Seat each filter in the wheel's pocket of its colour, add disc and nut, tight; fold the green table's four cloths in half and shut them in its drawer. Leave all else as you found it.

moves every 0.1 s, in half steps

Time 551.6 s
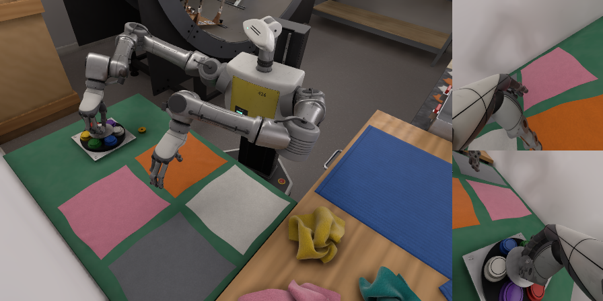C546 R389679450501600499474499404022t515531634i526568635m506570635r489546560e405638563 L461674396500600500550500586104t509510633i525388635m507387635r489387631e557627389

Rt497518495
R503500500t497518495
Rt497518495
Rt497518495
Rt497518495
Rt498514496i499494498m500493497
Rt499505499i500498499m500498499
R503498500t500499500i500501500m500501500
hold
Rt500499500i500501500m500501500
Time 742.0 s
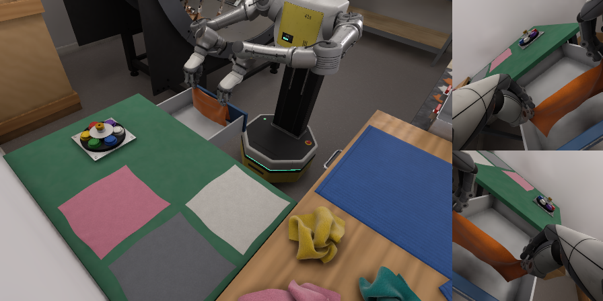C546 R471687544499600499436499423000t518545633i526560635m506558634r488547560e474660650 L508687511499600499570501572000t518453633i526440636m506443634r489453560e599613485

Rt501510496 Lt501489496
Rt501511496 Lt501490496
Rt501511496 Lt501490496
Rt501510496 Lt501489496
Rt501510496 Lt501489496
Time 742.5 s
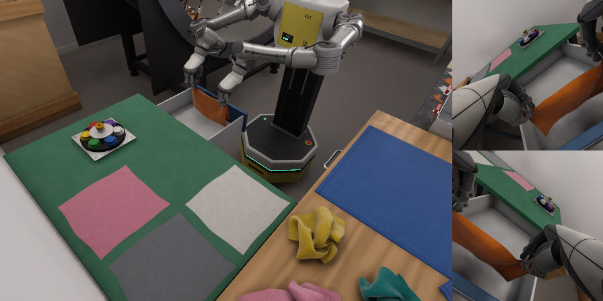C546 R471687544499600499436499423000t518545633i526560635m506558634r488547560e474660650 L508687511499600499570501572000t518453633i526440636m506443634r489453560e599613485

Rt501510496 Lt501489496
Rt501510496 Lt501490496
Rt501510496 Lt501490496
R504498498t501510496 L504498498t501489496
Rt501510496 Lt501489496
Rt501510496 Lt501489496
Rt501511496 Lt501490496
Rt501511496 Lt501490496
Rt501510496 Lt501490496
Rt501510496 L503500500t501489496
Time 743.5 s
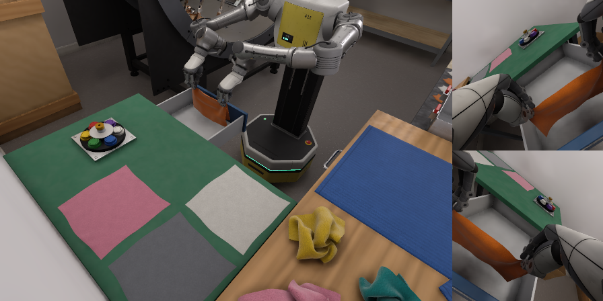C546 R471687544499600499436499423000t518545633i526560635m506558634r488547560e474660650 L509687511499600499570501572000t518453633i526440636m506443634r489453560e599613485

R501500499t501510496 L503502500t501489496
R501506499t501510496 L501506499t501489496
R500512497t501510496 L500512497t501490496
R498516496t501510496 L497518494t501490496
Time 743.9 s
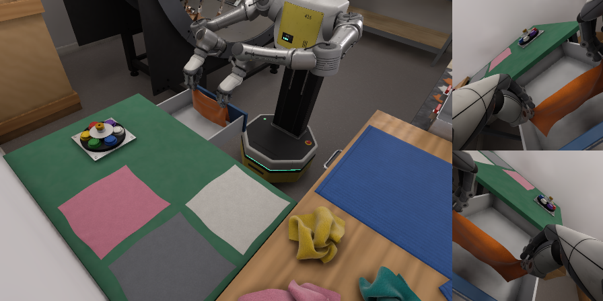C546 R471689544499600499436499423000t518545633i526560635m506558634r488547560e475661649 L508689510499600499570501572000t518453633i526440636m506443634r489453560e599614485

R494520492t501510496 L494522492t501489496
R491522489t501510496 L491522489t501489496
R487520485t501511496 L488520486t501489496
R487518482t501511496 L487518482t501490496
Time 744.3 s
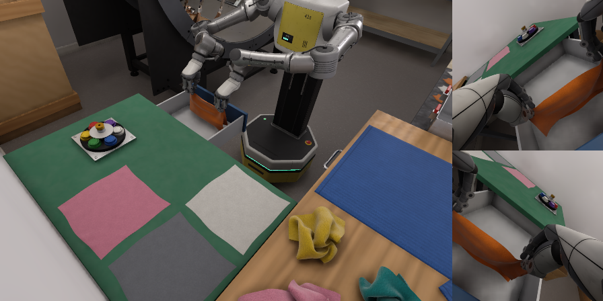C546 R468694541500600499436499423000t518545633i526560635m506558634r488547560e476663648 L506694508499600499570501572000t518453633i526440636m506443634r489453560e597617485

R487516482t501510496 L487516482t501490496
R487516482t501510496 L485516481t501489496
R484514482t501510496 L485516481t501489496
R485514481t501510496 L485516481t501489496
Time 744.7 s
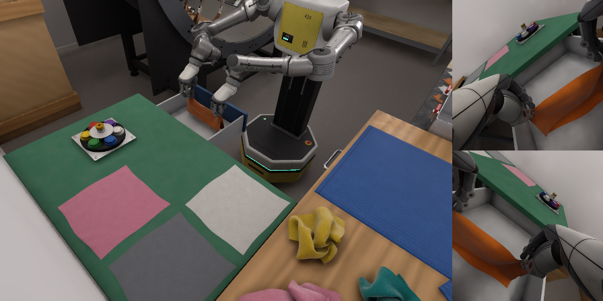C546 R465697538500600499436499423000t518545633i526560635m506558634r488547560e476664645 L502697504499600499570501572000t518453633i526440636m506443634r489453560e596620486

R485514481t501510496 L485514481t501490496
R485514481t501510496 L485514481t501490496
R484514482t501510496 L485514481t501490496
R485514483t501510496 L487514482t501489496
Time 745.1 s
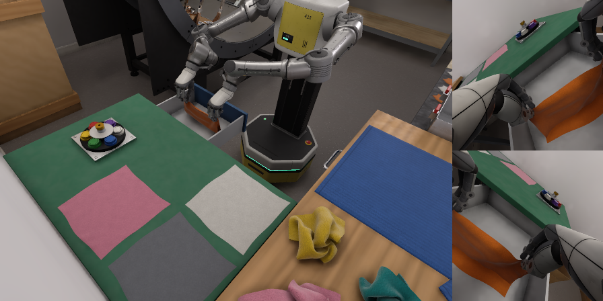C546 R461701533500600499436499423000t518545633i526560635m506558634r488547560e477665642 L498701499500600499570501572000t518453633i526440636m506443634r489453560e595623487

R490512485t501510496 L488512486t501489496
R493508487t501510496 L491508489t501489496
R494504492t501510496 L496504493t501490496
R497500494t501510496 L498502496t501490496
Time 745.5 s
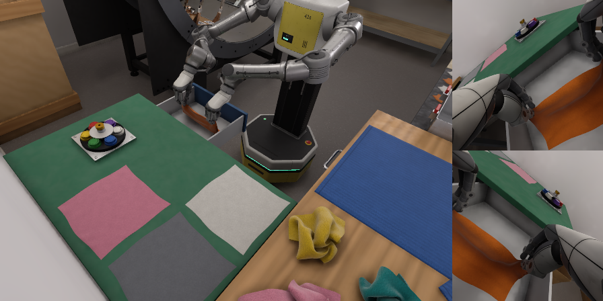C546 R459703531500600499436499423000t518545633i526560635m506558634r488547560e477666639 L496703497499600499570501572000t518453633i526440636m506443634r489453560e593624488

Rt501510496 Lt501489496
R503498500t501510496 Lt501489496
Rt501510496 Lt501489496
Rt501510496 Lt501490496
Rt501510496 Lt501490496
Rt501510496 Lt501489496
Rt501510496 L501498499t501489496
R500500497t501510496 L500500497t501489496
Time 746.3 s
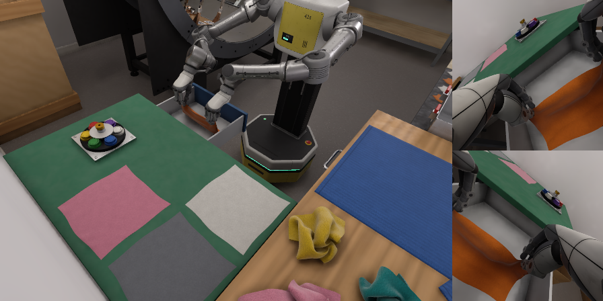C546 R459703530499600499436499423000t518545633i526560635m506558634r488547560e478666639 L496703497499600499570501572000t518453633i526440636m506443634r489453560e593625488

R497502494t501511496 L498504496t501490496
R494506492t501511496 L496508493t501490496
R491512489t501510496 L493512487t501490496
R488516486t501510496 L490514485t501489496
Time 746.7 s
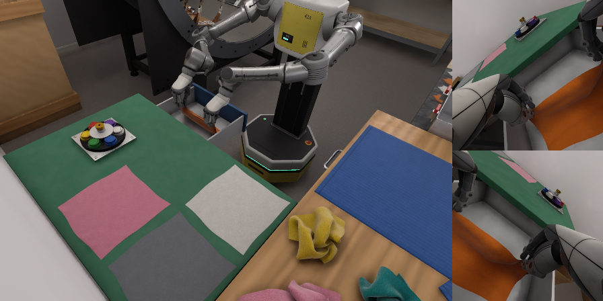C546 R457705529500600499436499423000t518545633i526560635m506558634r488547560e478667637 L495705495499600499570501572000t518453633i526440636m506443634r489453560e593626489

R485518483t501510496 L487518485t501489496
R487518482t501510496 L485520483t501489496
R487520482t501510496 L487520482t501490496
R485520483t501510496 L487520482t501490496
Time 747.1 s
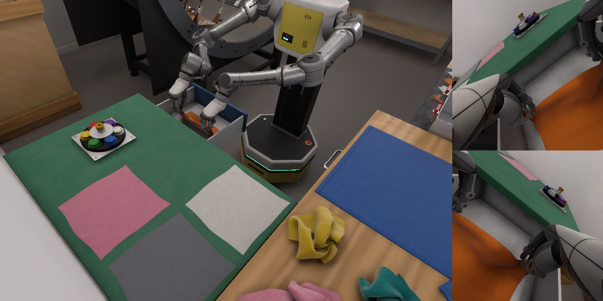C546 R454710525500600499436499423000t518545633i526560635m506558634r488547560e479668634 L491710491500600499570501572000t518453633i526440636m506443634r489453560e590629491

R487520485t501510496 L487520482t501489496
R488520483t501510496 L487520485t501489496
R488522483t501510496 L488522486t501489496
R490522485t501510496 L490522485t501490496
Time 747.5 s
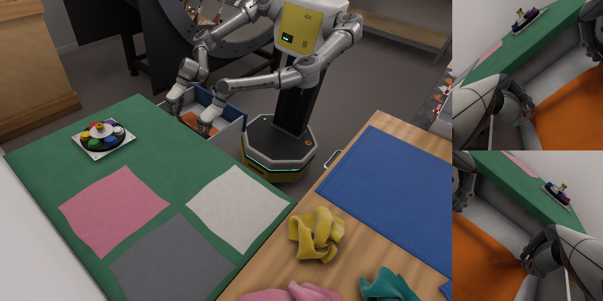C546 R451715521500600499436499423000t518545633i526560635m506558634r488547560e480669630 L488715488500600499570501572000t518453633i526440636m506443634r489453560e588633494

R490522485t501510496 L490524485t501490496
R488522486t501510496 L490524485t501489496
R490522488t501510496e505500480 L491522486t501489496
R493520490t501510496 L493518490t501489496
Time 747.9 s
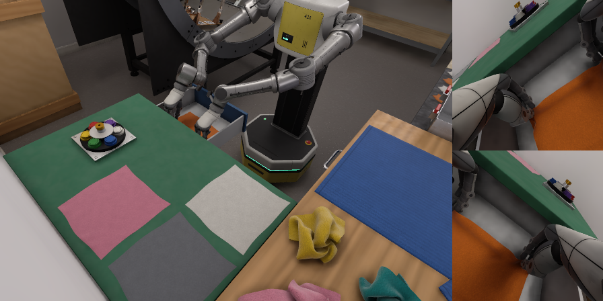C546 R448721518500600499436499423000t518545633i526560635m506558634r488547560e482670626 L485720485500600499570501572000t518453633i526440636m506443634r489453560e585637497

R496514493t501510497 L496514493t501490496
R497508494t501511497 L498510496t501490496
R498504496t501511496 L500506497t501489496
Rt501510496 Lt501489496
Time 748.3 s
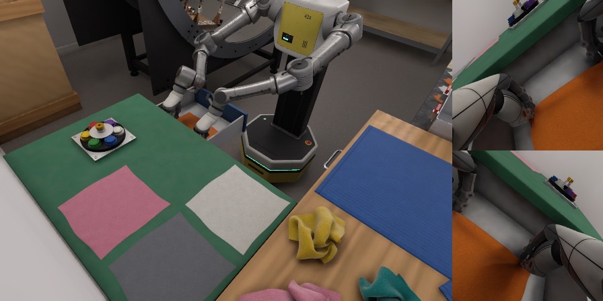C546 R447723517500600499436499423000t518546633i526560635m506558634r488547560e482670624 L484723484499600499570501572000t518453633i526440636m506443634r489453560e584639499

Rt501510496 Lt501489496
Rt501511496 Lt501490496
Rt501511496 Lt501490496
Rt501511496 Lt501489496
Rt501511496 Lt501489496
Rt500509497m500496499r500499500 Lt500491496i499508497m500504498
Rt499501499i499499499m500502500r501498504 Lt499499499i499501499m500498500r500502503
Rt498490501i500508500m500509501r501497507 Lt498511501i500493500m500489501r500503507
Rt497484501i500511500m500513501r500499506 Lt497516501i500488500m500486501r500502506
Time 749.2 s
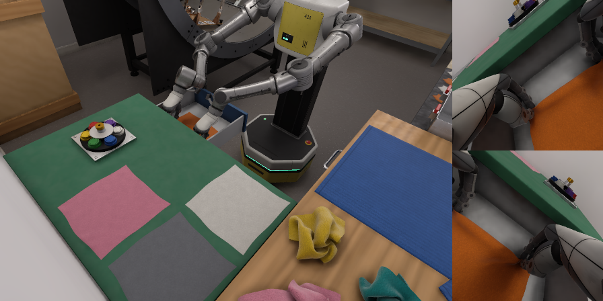C546 R447723517499600499436499423000t518545633i526560635m506560634r489545562e482670624 L484723483499600499570501572000t518454633i526440635m506442634r489455562e584639499

Ri500511501r500499506 Lt497516501i500489500m500488501r500501506
Rr500499505 Lt499508501i500494500r500500505
hold
Lr500500502
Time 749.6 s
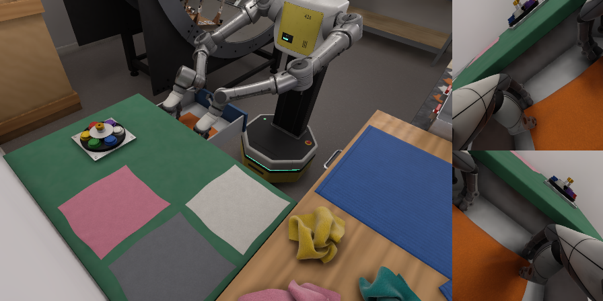C546 R447723517499600499436499423026t515530634i525572636m506572636r489543571e482670624 L484723483499600499570501572026t515470635i526428635m506428635r489456571e584639499

hold
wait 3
R501488501 L503488500
R503478503 L504478501
R504462501 L504462501
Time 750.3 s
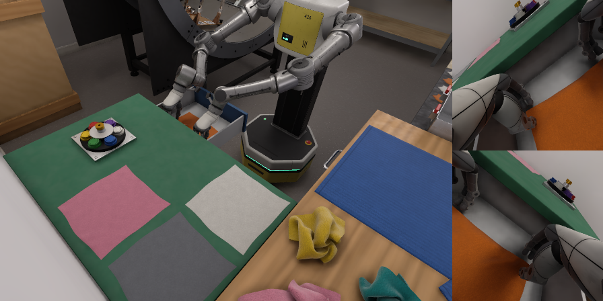C546 R447720517499600499436499423026t515530634i525572636m506572636r489543571e482669625 L484720483499600499570502572026t515470635i526428635m506428635r489456571e584638499

R503450503t500499500m500501500 L504450504t500501500i500499500
R501438501 L503438503e505476489
R503434503i500501500 L504432501m500499500
R506430503t500499500i500502500m500501500 L507432504t500502500i500499500m500498500
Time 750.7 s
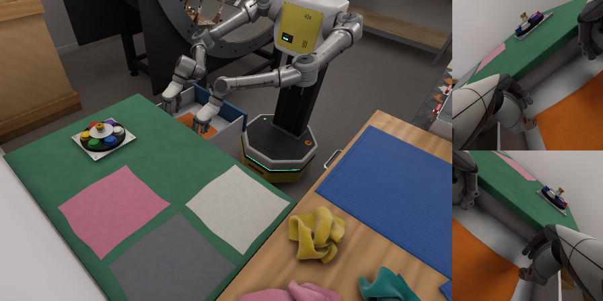C546 R447708517499600499436499423027t515529634i525573636m506573636r489543571e479665625 L484708484499600499570502572028t515471635i526427635m506427635r489456571e586632495

R507428504 L507430504t500501500m500499500
R507428504t500498500i500502500m500502500 L507430507t500502500i500498500m500498500
R506430506i500501500 L506430506i500499500m500499500
R506430506t500497500i500502500m500503500e484464496 L506430506t500502500i500497500m500498500
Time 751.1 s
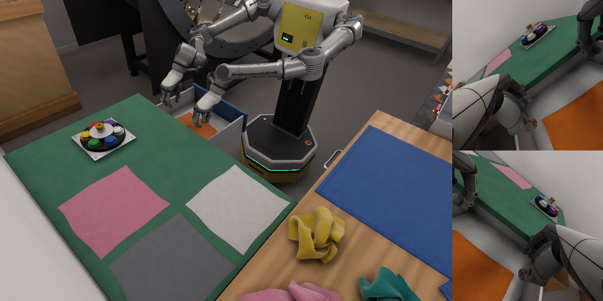C546 R448694518499600499436499423031t515527634i525575636m506575636r489543571e476659626 L485694485499600499570502572031t515473635i526426635m506425635r489456571e588623492

R509432505t500499500i500501500m500501500 L507430504t500501500i500499500m500499500
R507434504t500497500i500502500m500502500 L507436507t500503500i500497500m500497500
R507442504t500499500 L507442504t500501500i500499500m500499500
R504456504t500497500i500503500m500503500 L506458503t500503500i500497500m500497500
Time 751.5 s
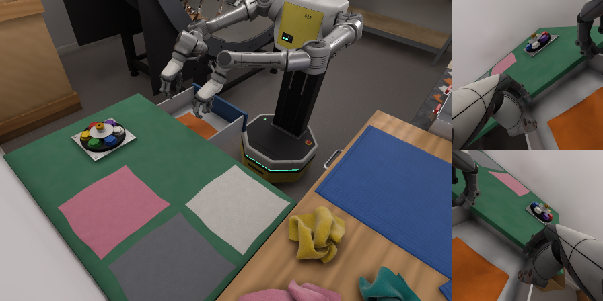C546 R449683519499600499436499423035t514525634i525576636m506577636r489543571e473653626 L486683486499600499570502572036t514475635i526423635m506423635r489456571e590616490

R503472503 L504472501
R503486500 L504486501
hold
hold
hold
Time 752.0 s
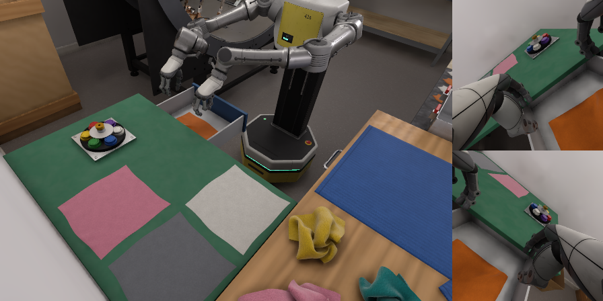C546 R449679519499600499436499423039t514523634i525579636m507579636r489543571e473651626 L486679486499600499570501572040t514477634i526421635m506421635r489456571e590614490

R506506503t500499500 L504506504t500501500
R507516504 L506516506
R512532508t500498500i500502499m500502499 L509532508t500502500i500498500m500498500
R514544511t500499500i500501499m500501499 L512544511t500501500i500499500m500499500
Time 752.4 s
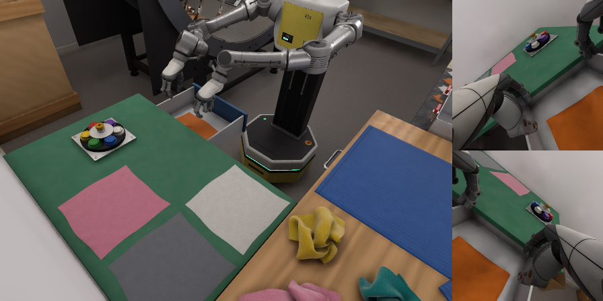C546 R450684520499600499436499423041t514522634i525580635m507580635r489543571e473653627 L487684487499600499570501572042t514478634i526420635m506420635r489456571e591615490

R519556512t500498500i500503500m500503500 L515556514t500502500i500498500m500498500
R519560512 L513562515i500499500m500499500
R519564512t500497500i500502500 L513566515t500503500i500498500m500498500
R517564514i500501500m500501500e513532515 L513564515e497546506
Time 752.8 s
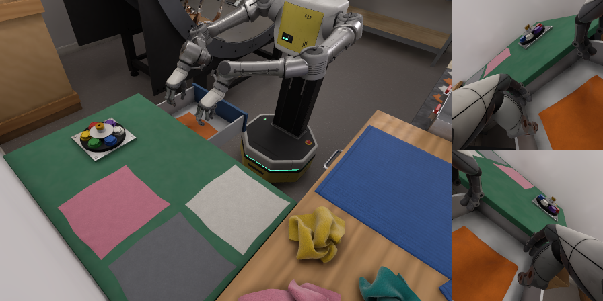C546 R454697523499600499436499423046t514520634i525582635m507582635r489543571e476661630 L489697490499600499570501572046t513480634i526418635m507418635r489456571e590622490

R517566511e513530512 L514566511
R513566510 L513566510
R510568507 L509566508
R507566504 L506566506
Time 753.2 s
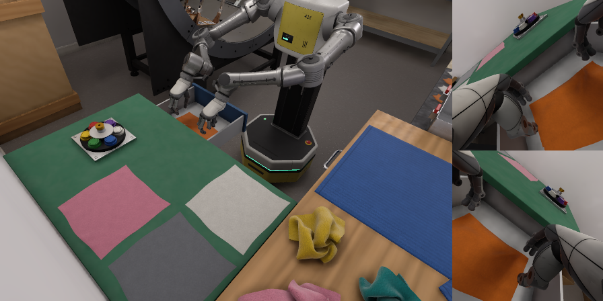C546 R456711525499600499436499423047t513519634i526583635m507583635r489543571e479667633 L491711492499600499570501572047t513481634i526418635m507418635r489456571e590630492

R506560503 L506560503
R506554503 L506554503
R503540503 L503538503
R501524501 L503524500
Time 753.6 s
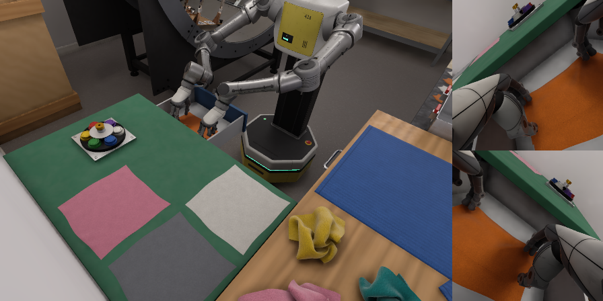C546 R456722525499600499436499423047t513519634i526583635m507583635r489543571e482673634 L491722492499600499570501572047t513481634i526418635m507418635r489456571e589637494

R503510500 L504510501
hold
L501498501
hold
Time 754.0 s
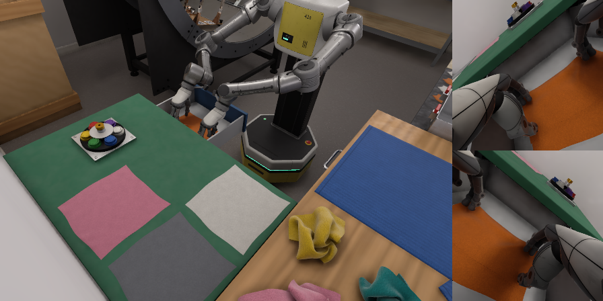C546 R456723525499600499436499423047t513519634i526583635m507583635r489543571e483673634 L491723492499600499570501572047t513481634i526418635m507418635r489456571e589638494

R501498501
R501500501 L503500500
R503502500 L503502500
R503502500 L503502500
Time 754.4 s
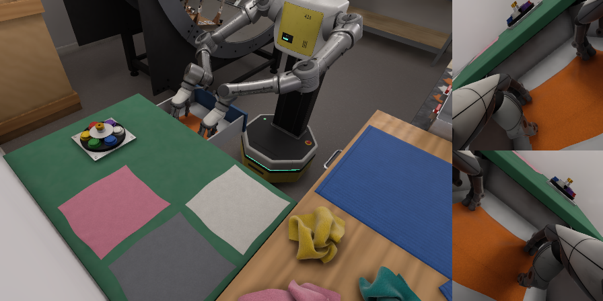C546 R456723525499600499436499423047t513519634i526583635m507583635r489543571e483674634 L491723492499600499570501572047t513481634i526418635m507418635r489456571e589638495

hold
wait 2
R503498500 L503500500
R503500500
hold
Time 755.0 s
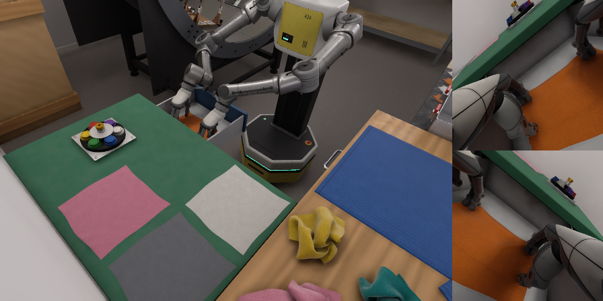C546 R456724525499600499436499423047t513519634i526583635m507583635r489543571e483674634 L491724492499600499570501572047t513481634i526418635m507418635r489456571e589638495

hold
hold
R503500500
hold
R501500501 L503500500
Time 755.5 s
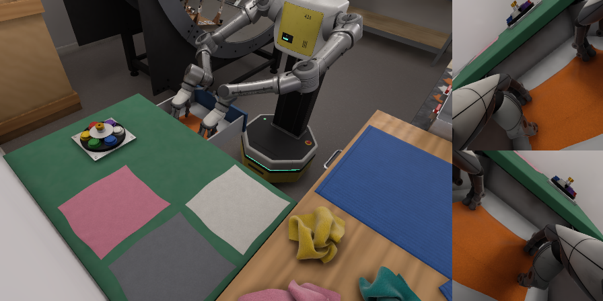C546 R456724525499600499436499423047t513519634i526583635m507583635r489543571e483674634 L491724492499600499570501572047t513481634i526418635m507418635r489456571e589638495

hold
hold
R503498500
hold
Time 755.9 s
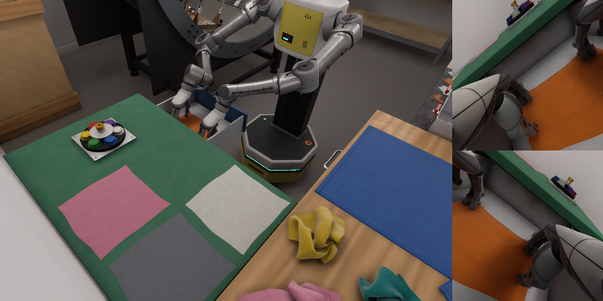C546 R456724525499600499436499423047t513519634i526583635m507583635r489543571e483674634 L491724492499600499570501572047t513481634i526418635m507418635r489456571e589639495

hold
hold
L504500501
hold
L503500500
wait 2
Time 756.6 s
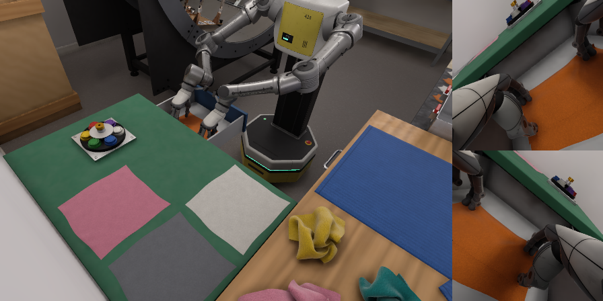C546 R456724525499600499436499423047t513519634i526583635m507583635r489543571e483674634 L491724492499600499570501572047t513481634i526418635m507418635r489456571e589639495

hold
R503500500 L501500501t500500499
L501502501
hold
R501502501 Lm500499500
Lt500499500
Li500499500
Lt500499501
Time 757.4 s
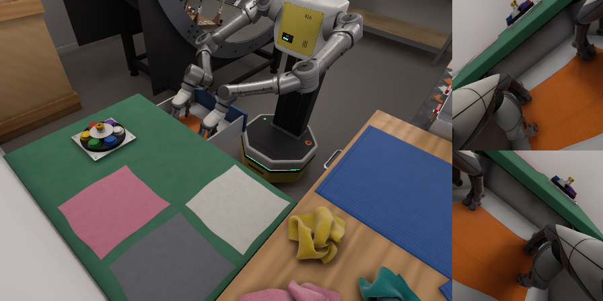C546 R456724525499600499436499423047t513519634i526583635m507583635r489543571e483674634 L491725492499600499570502572047t513481633i526418635m506418635r489456571e589639495

R503500503 L506500503
R506498506 L507500504m501499501
R507498507t500500501 L509500505
R507498507m501500500 L507500507
